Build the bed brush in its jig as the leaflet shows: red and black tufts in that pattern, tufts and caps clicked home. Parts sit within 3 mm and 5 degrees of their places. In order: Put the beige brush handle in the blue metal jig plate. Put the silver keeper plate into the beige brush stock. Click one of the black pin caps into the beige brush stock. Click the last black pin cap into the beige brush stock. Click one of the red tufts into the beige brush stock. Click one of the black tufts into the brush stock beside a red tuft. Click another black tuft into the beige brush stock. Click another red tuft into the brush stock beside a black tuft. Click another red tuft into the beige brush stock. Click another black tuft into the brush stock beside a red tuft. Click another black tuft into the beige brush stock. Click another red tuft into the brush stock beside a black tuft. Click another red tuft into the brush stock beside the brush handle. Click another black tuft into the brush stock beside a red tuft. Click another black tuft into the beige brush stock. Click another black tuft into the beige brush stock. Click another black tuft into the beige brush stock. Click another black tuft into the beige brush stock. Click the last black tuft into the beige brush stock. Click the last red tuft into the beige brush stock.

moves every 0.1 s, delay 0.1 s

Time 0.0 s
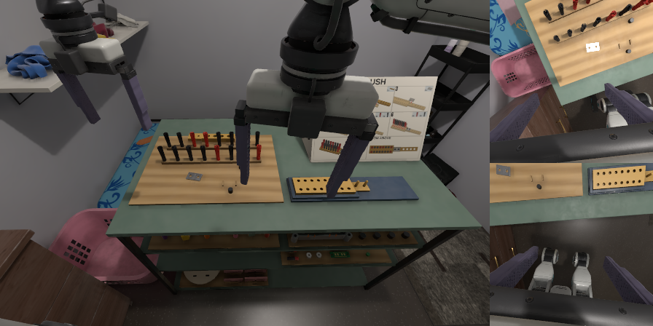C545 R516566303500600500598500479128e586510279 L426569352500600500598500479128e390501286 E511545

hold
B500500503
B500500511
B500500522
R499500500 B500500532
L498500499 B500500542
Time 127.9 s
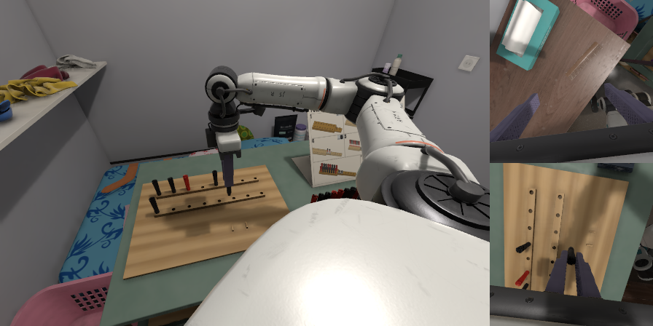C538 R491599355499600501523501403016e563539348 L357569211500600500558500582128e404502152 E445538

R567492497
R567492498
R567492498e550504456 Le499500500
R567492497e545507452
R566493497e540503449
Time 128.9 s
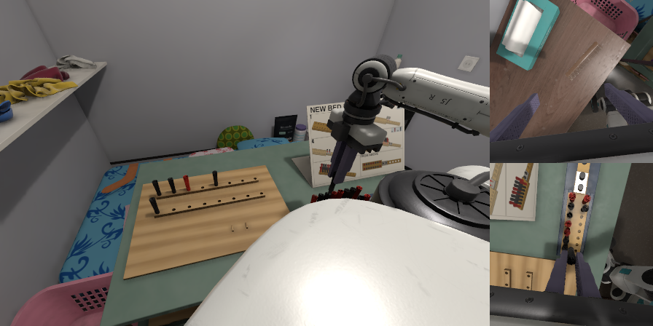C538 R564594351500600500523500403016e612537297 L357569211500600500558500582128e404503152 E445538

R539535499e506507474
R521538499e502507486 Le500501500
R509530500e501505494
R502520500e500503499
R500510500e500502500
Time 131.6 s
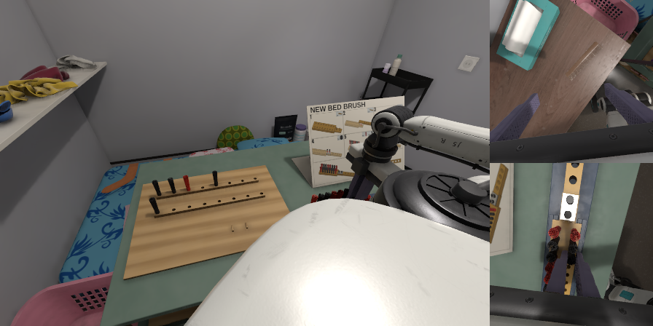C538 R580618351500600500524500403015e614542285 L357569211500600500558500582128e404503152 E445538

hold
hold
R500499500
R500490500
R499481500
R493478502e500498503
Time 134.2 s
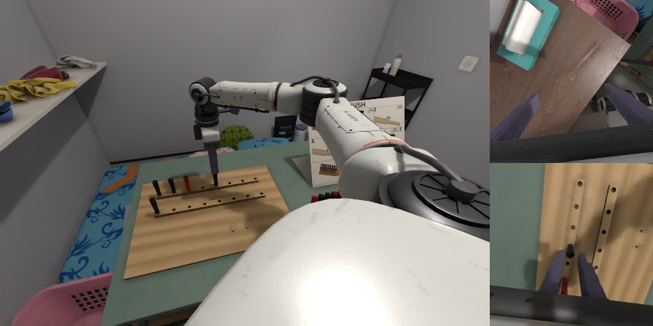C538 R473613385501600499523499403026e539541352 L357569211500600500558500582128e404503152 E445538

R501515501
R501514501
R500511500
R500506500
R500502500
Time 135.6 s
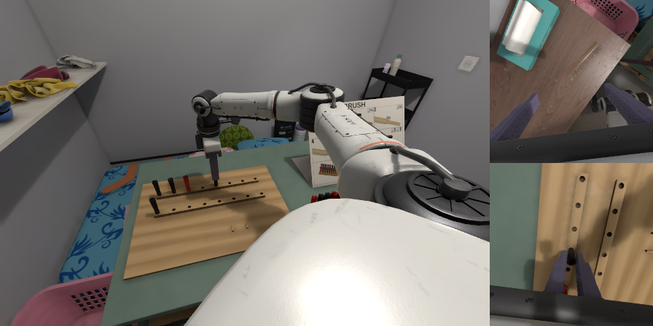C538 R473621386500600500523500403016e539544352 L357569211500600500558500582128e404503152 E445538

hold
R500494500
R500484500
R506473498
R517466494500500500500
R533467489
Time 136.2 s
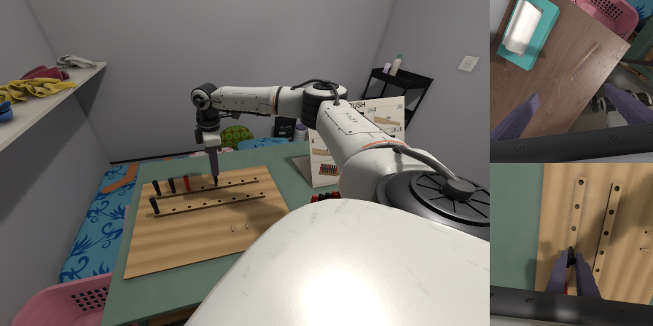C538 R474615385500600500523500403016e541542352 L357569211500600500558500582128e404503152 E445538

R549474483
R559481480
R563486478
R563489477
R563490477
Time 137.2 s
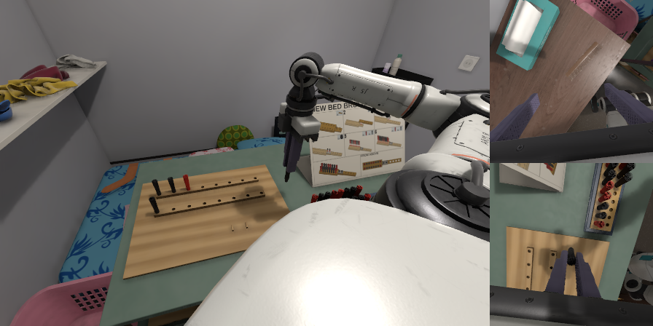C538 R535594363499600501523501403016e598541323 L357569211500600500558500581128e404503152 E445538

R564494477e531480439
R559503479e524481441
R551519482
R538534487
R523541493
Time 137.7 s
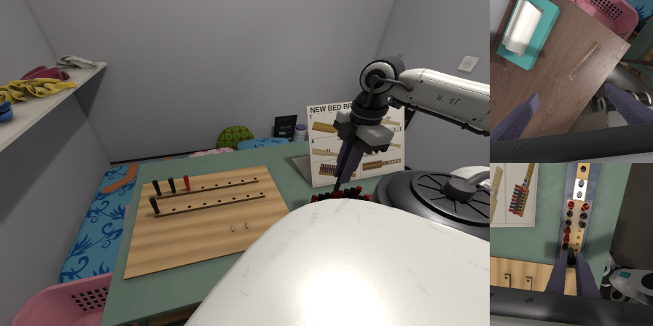C538 R568596352500600500524500403016e613535292 L357569211500600500558500581128e404503152 E445538

R510537497e502508492
R503527499
R500515500
R500505500
hold
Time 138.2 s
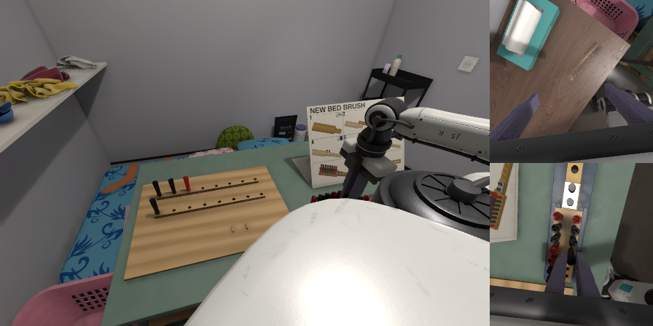C538 R574614349500600500524500403016e614539287 L357570211500600500558500581128e404503152 E445538

R500500500
hold
R502500500500500500490
R505501500
R505502501
R502504500
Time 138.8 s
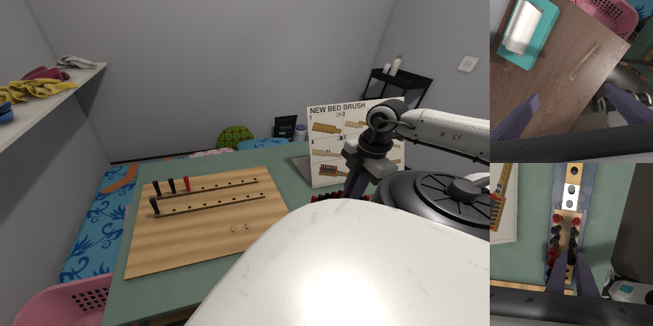C538 R575614349500600500523500403015e614539286 L357570211500600500558500582128e404503152 E445538

R500506500
R500507500
R500508501
R500509500
R500509500
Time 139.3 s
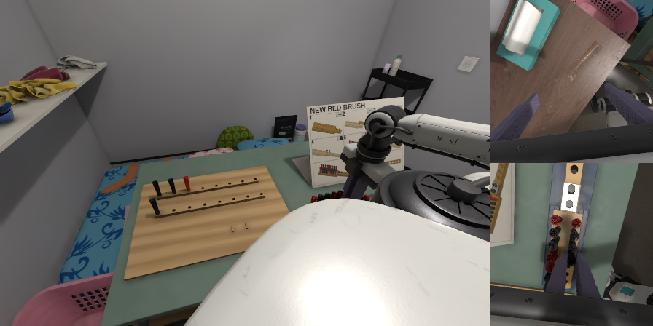C538 R575618350500600500524500403015e614539286 L357570211500600500558500582128e404503152 E445538

R500508500
R500510500
hold
R501507500e501505498
R501502500
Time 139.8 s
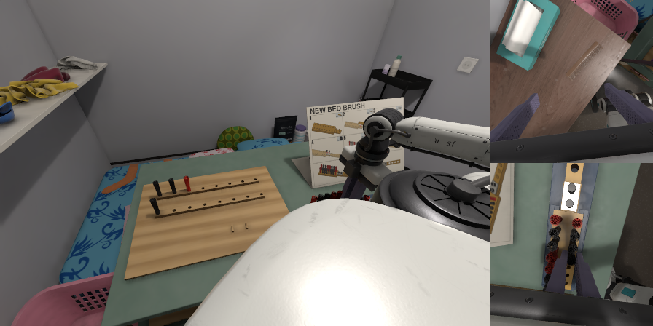C538 R575619350500600500524500403015e614539287 L357570211500600500558500582128e404503152 E445538

R500500499
hold
hold
hold
hold
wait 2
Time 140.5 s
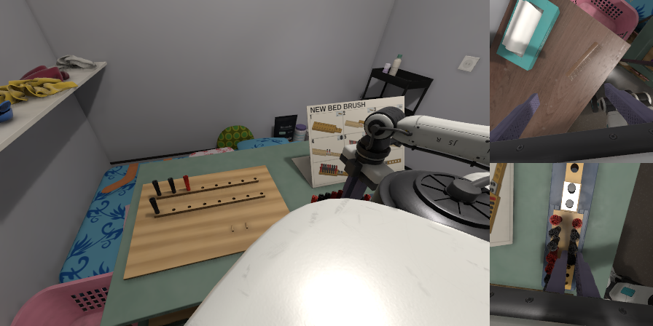C538 R575618349500600500524500403015e614539286 L357569211500600500558500582128e404503152 E445538

R501500500
hold
hold
hold
hold
R500500500500500500511
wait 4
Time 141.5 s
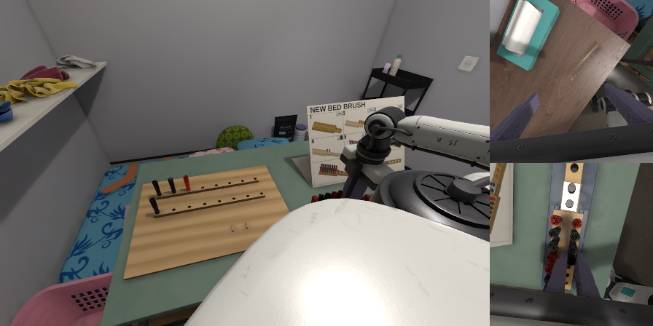C538 R575618349500600500524500403015e614539286 L357569211500600500558500582128e404503152 E445538

hold
R500495500
R500486500
R497480500
R492480500e500498502
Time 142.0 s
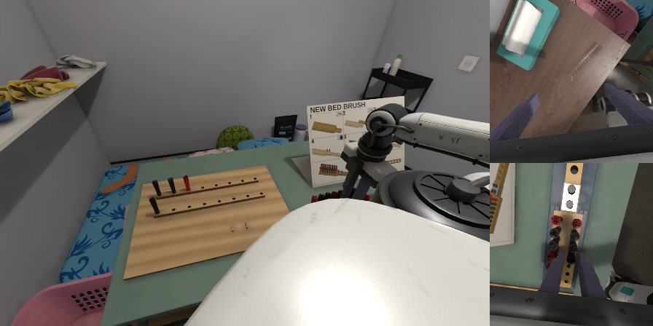C538 R575615350500600500524500403026e614538286 L357569211500600500558500582128e404503152 E445538

R478483500e498501512
R459487501e494500527
R445491502e489500542
R438494502e484502550
R436496502e478500553
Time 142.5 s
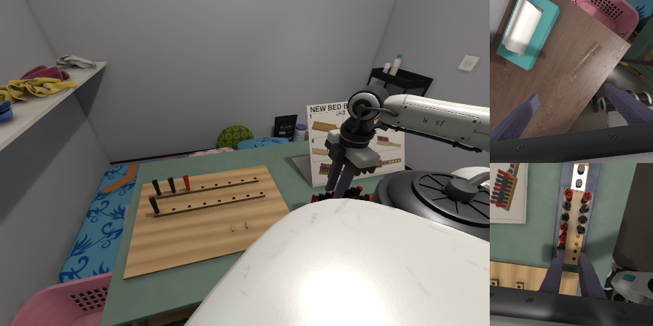C538 R559607350501600500524500403026e612537297 L357569211500600500558500582128e404503152 E445538

R435498501e470501556
R435498501e464502555
R435499502e458503553
R436500502
R435500502
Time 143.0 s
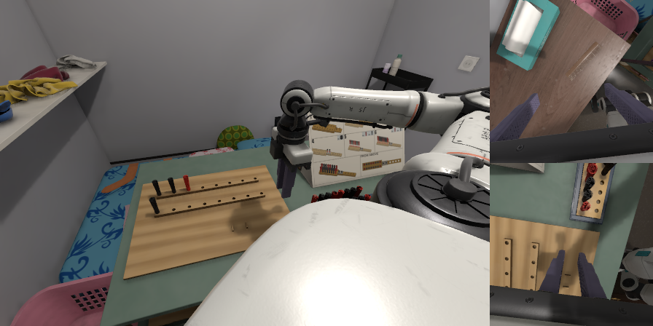C538 R523605351501600500524500403026e594538328 L357569211500600500558500582128e404503152 E445538

R435500502
R435500502
R436500502
R436501502e440502519
R435502502e438499513
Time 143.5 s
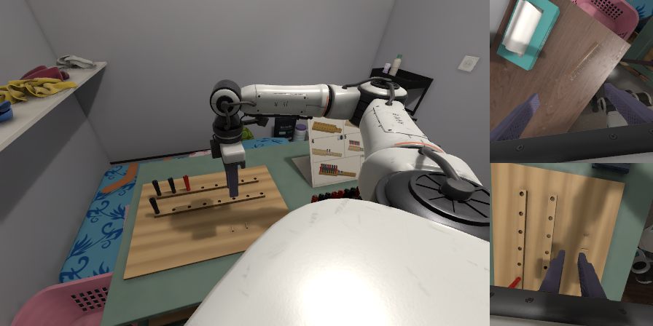C538 R487605352501600500523499403026e561541348 L357569211500600500558500582128e404503152 E445538

R435502502
R435503502
R435504503
R438506503
R444508503
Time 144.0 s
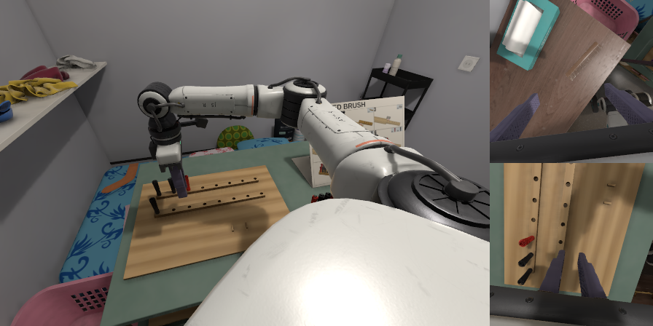C538 R451607353501600499523499403026e525541351 L357569211500600500558500582128e404503152 E445538

R455510503
R469513503
R483514503
R494513503
R499512502
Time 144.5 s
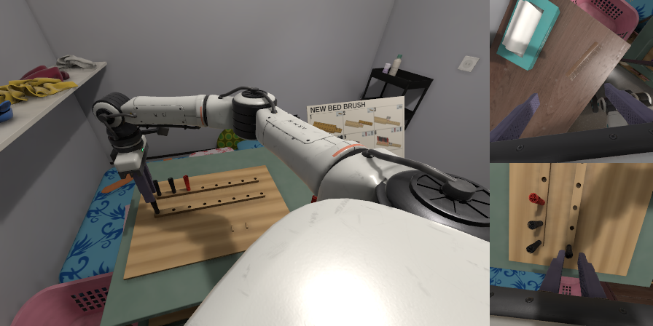C538 R430613354501600499523499403026e504544344 L357569211500600500558500581128e404503152 E445538

R501514502
R501515501
R500513501
R499508500
R500504500
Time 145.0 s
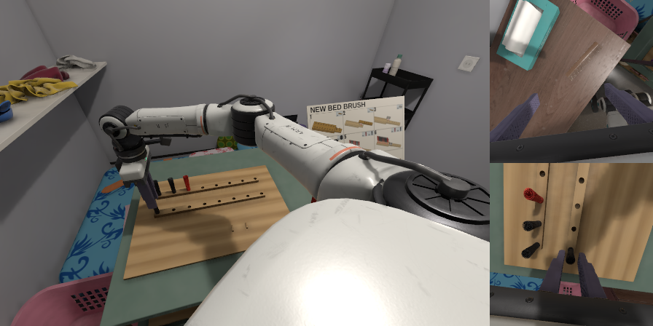C538 R429620354500600500524500403026e503547344 L357569211500600500558500581128e404503152 E445538

hold
hold
hold
R500500500500500500487
hold
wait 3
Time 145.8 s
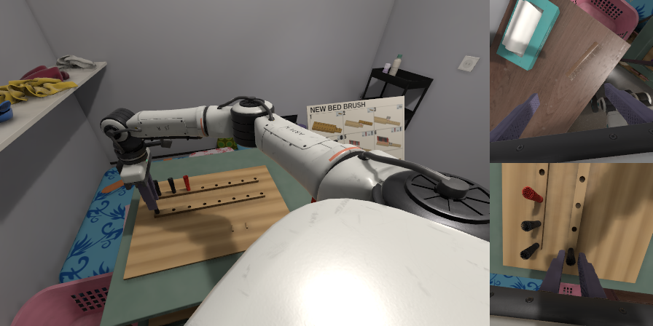C538 R429621354500600500524500403026e503548344 L357569211500600500558500582128e404503152 E445538

hold
R500494500
R500484500500500500496
R506474500
R517467499
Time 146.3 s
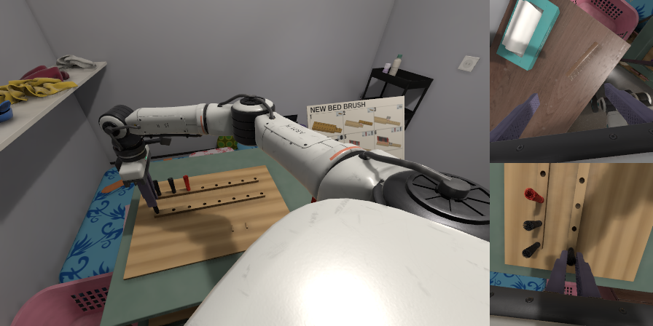C538 R429618354500600500524500403016e504546344 L357569211500600500558500582128e404503152 E445538

R534468499
R551476498
R562484498
R567488498
R568491497
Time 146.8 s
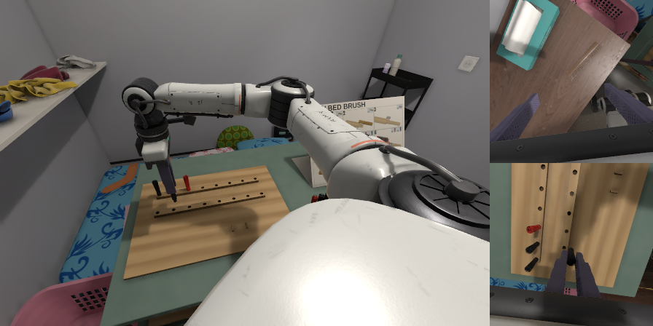C538 R450603354499600501524501403016e526541351 L357569211500600500558500581128e404503152 E445538

R567492497
R567492497
R568492497
R568492497
R567492497
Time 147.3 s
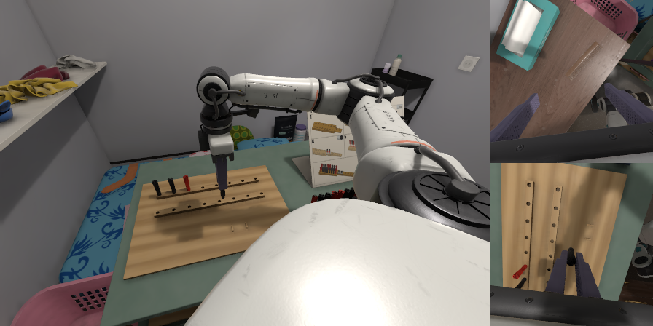C538 R487598352499600501524501403016e563539348 L357569211500600500558500582128e404503152 E445538

R567492498
R567492497e556502459 Le500500500
R567492497
R567493497
R568496498
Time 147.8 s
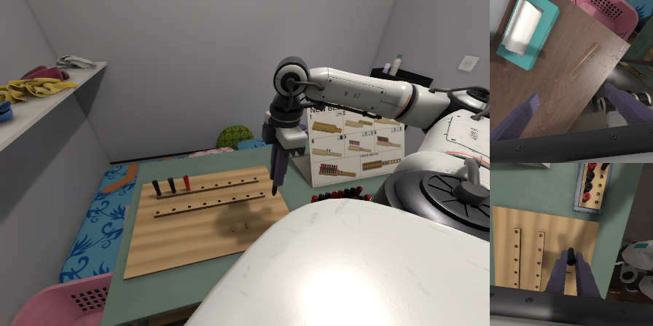C538 R524594350499600501524501403016e595539327 L357569211500600500558500581128e404503152 E445538

R567500498e535496442
R565509498e527496443
R561521498e520501447
R549531499e512506458 Le500502501
R531537499e506506474 Le499500500
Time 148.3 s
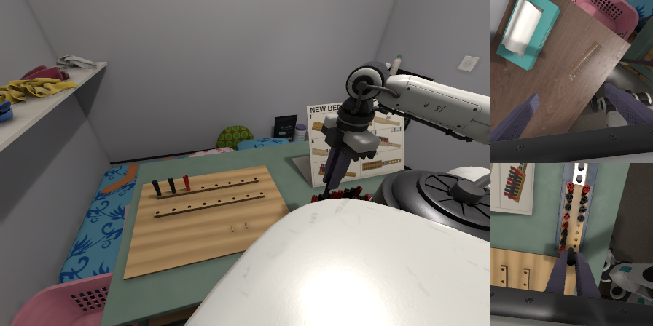C538 R560597348499600500524500403016e612539295 L357569211500600500558500582128e404503152 E445538

R515535500e503504487
R505526500e500503497
R501514500
R500505500
hold
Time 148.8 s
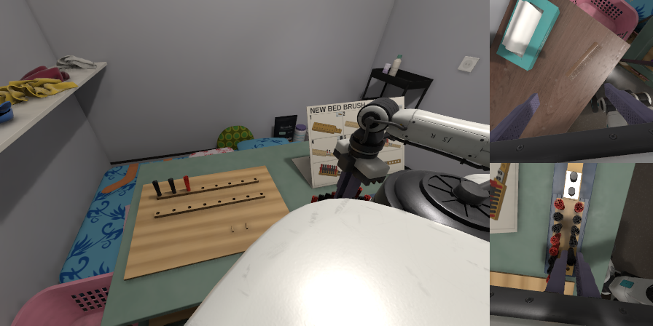C538 R569614348500600500524500403016e614543288 L357570211500600500558500581128e403503152 E445538

hold
R500500500
R502501500500500500490
R504501500
R504502501
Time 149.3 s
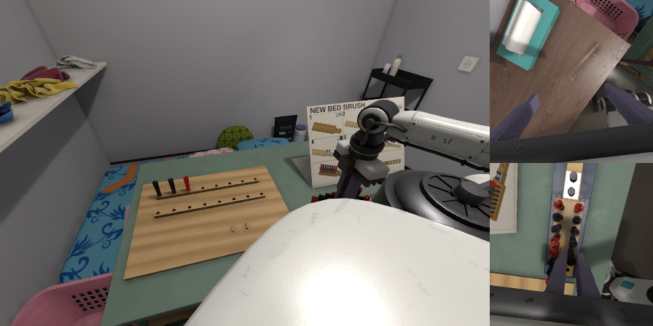C538 R569614348500600500524500403016e614543288 L357570211500600500558500582128e403503152 E445538

R502504501
R501506500
R500507500
R500508500
R500508500
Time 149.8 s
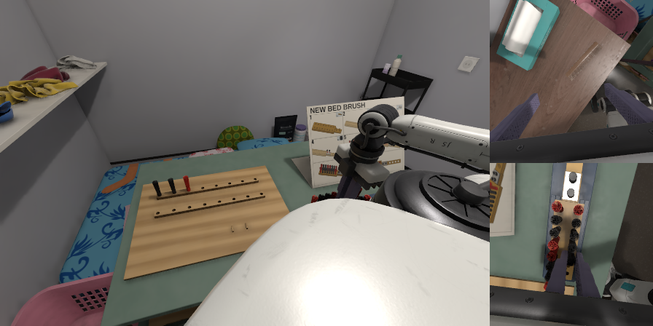C538 R570617348500600500524500403015e614543287 L357570211500600500558500582128e403503152 E445538

R500508500
R500509500
R500509500
R500509500
R500506500e500506499
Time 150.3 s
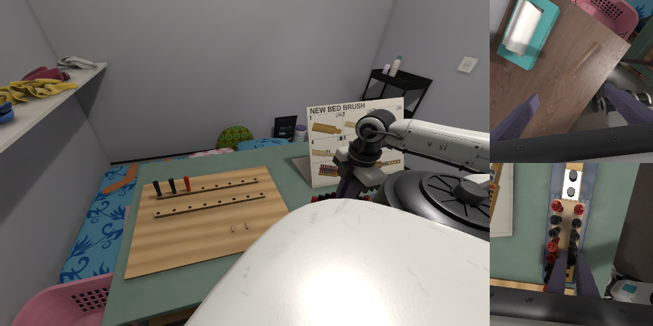C538 R570619349500600500524500403015e614543289 L357570211500600500558500581128e404503152 E445538

R500502500
R500500499
R500499499
hold
hold
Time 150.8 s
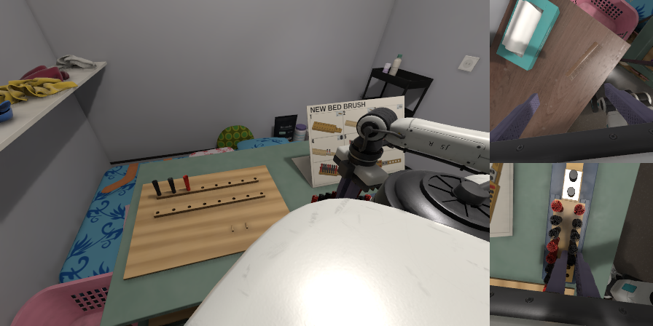C538 R570618348500600500524500403015e614543287 L357569211500600500558500582128e404503152 E445538

R500499500500500500511
hold
hold
hold
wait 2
R500495500
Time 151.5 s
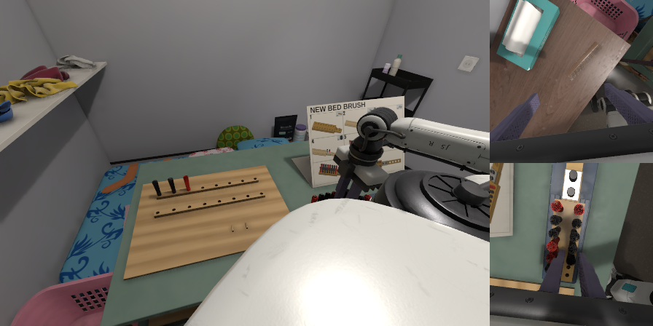C538 R570618348500600500524500403026e614543287 L357569211500600500558500581128e404503152 E445538

R500486500
R497481500
R491480501
R476483505e495499522
R457487509e491501538
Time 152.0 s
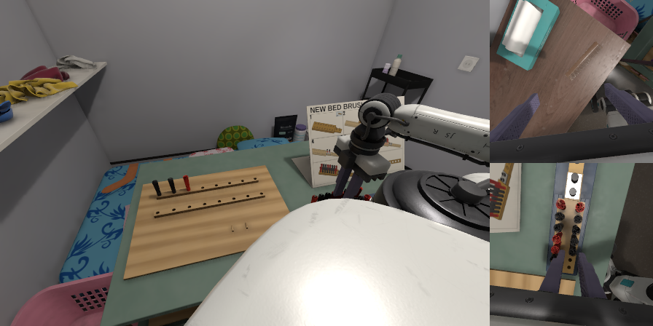C538 R567610349500600500523500403026e614541288 L357569211500600500558500582128e403503152 E445538

R443491512e483499553
R438494513e475498559
R436497513e469499559
R435498514e462498557
R435499513e456498553
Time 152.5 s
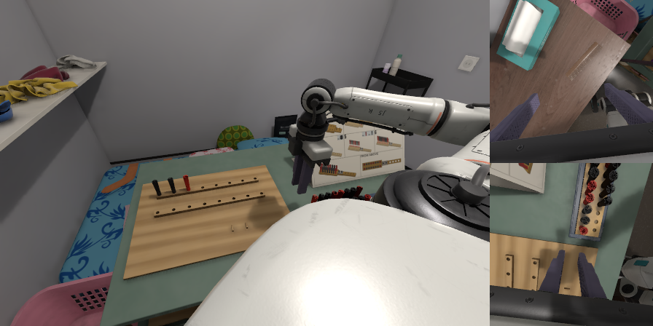C538 R535605356501600500523500403026e603540317 L357569211500600500558500581128e404503152 E445538

R434499513
R434499514
R435500514
R435501514
R435501514e440498524
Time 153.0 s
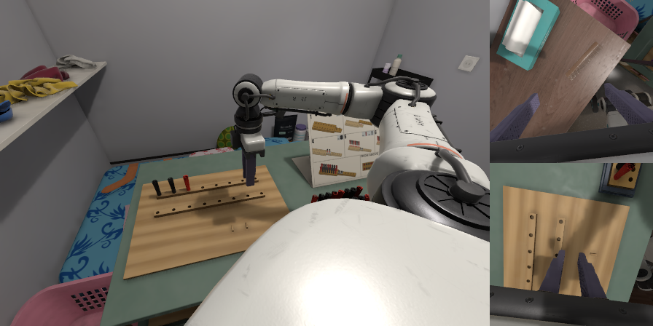C538 R499605363501600500523499403026e574539343 L357569211500600500558500582128e404503152 E445538

R435501514e439496518 Le501498500
R435502514
R435503515
R435504515
R438505515
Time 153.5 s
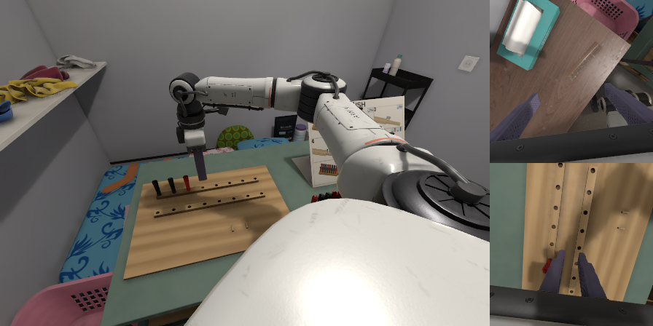C538 R463606371501600499523499403026e538539352 L357569211500600500558500582128e404503152 E445538

R442508514
R454511511
R469514508
R483514507
R494513505
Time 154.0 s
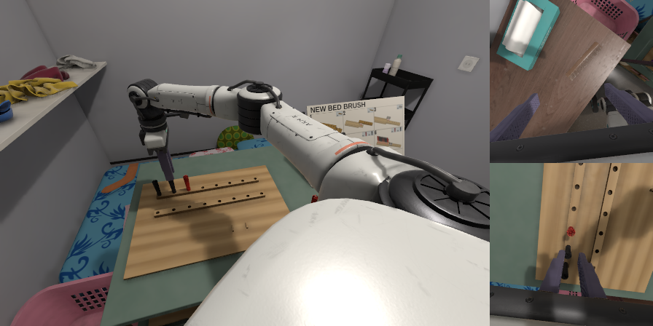C538 R437612376501600499523499403026e507541346 L357569211500600500558500582128e404503152 E445538

R500512503
R501514501
R500515501
R500513501
R500508500
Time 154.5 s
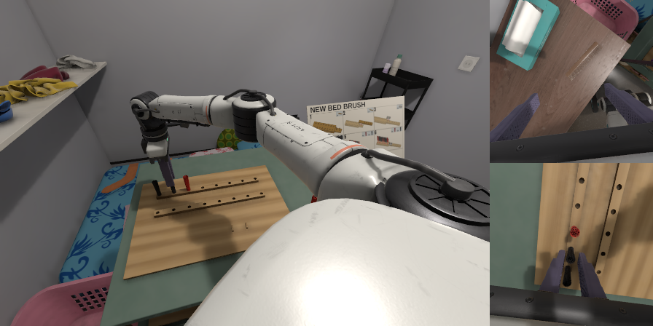C538 R437619377500600500523500403026e504545345 L357569211500600500558500581128e404503152 E445538

R501504500
hold
R500500500
hold
R500500500500500500487
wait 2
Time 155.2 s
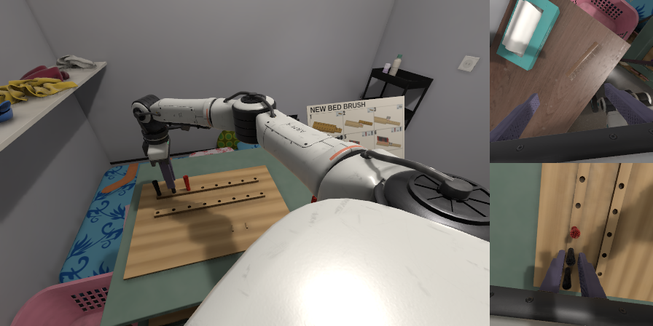C538 R437621377500600500524500403026e504546345 L357569211500600500558500582128e404503152 E445538

hold
hold
hold
R500494500500500500496
R500484500
R504469499
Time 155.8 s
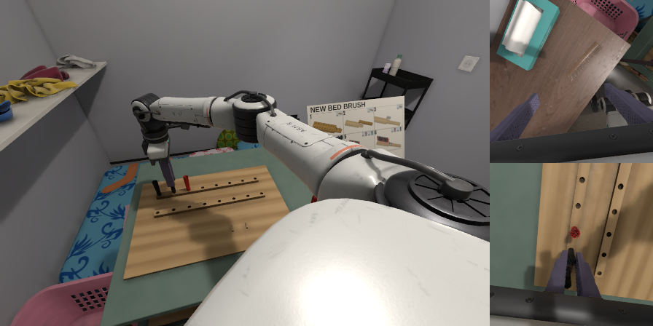C538 R437619377500600500524500403016e504545345 L357569211500600500558500582128e404503152 E445538

R511454498
R525450494
R541457490
R554468488e559486513
R561479486e564490508
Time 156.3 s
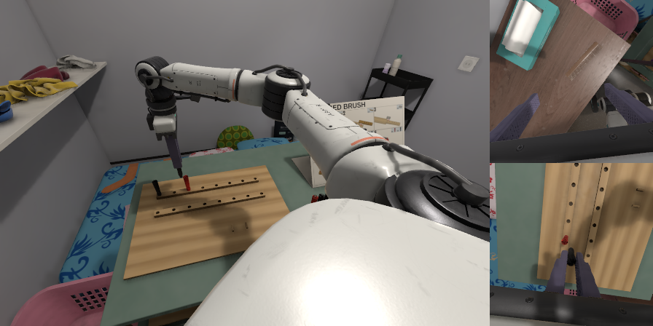C538 R451596374499600502524502403016e519536350 L357569211500600500558500582128e404503152 E445538

R564488485
R565493484
R565496485
R565498485
R565498484
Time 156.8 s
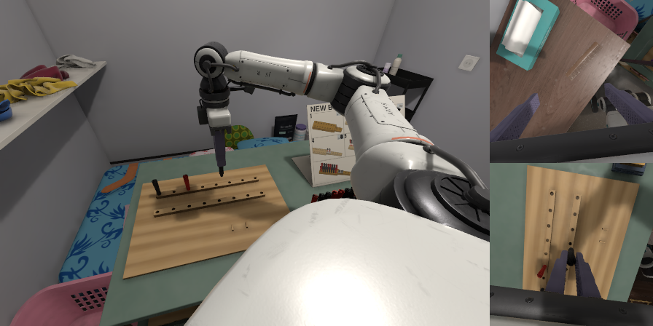C538 R486590365499600502523502403016e555534350 L357568211500600500558500581128e404502152 E445538

R565498484
R565498485
R565498485
R565498485
R565499485e548506451
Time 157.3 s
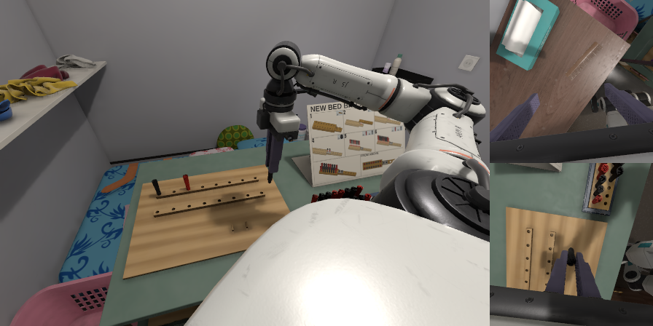C538 R518589357499600501523501403016e587540334 L357568211500600500558500582128e404502152 E445538

R565501485e545495444
R565504485e540481437 Le500498500
R560513486e531478437
R551528488e521491445
R537539492
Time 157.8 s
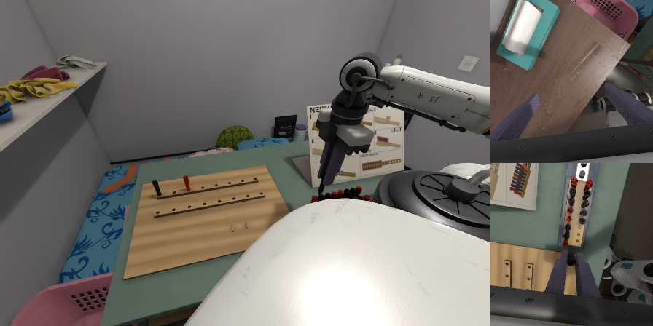C538 R555594348500600500524500403016e610537302 L357569211500600500558500582128e404503152 E445538

R521542496
R509536498
R503526499e500505499
R500515500
hold
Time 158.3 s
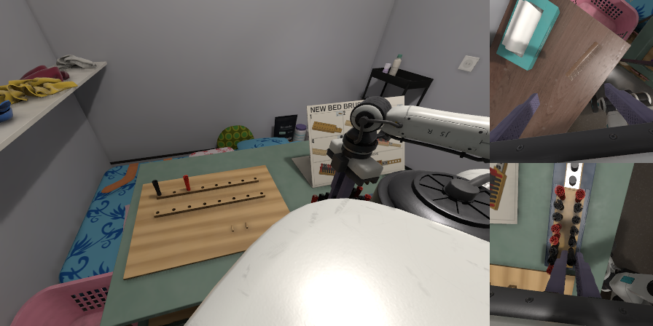C538 R564612346500600500524500403016e613537291 L357569211500600500558500582128e404502152 E445538

hold
hold
R501500500
R501500500500500500490
R503501501
R505502501
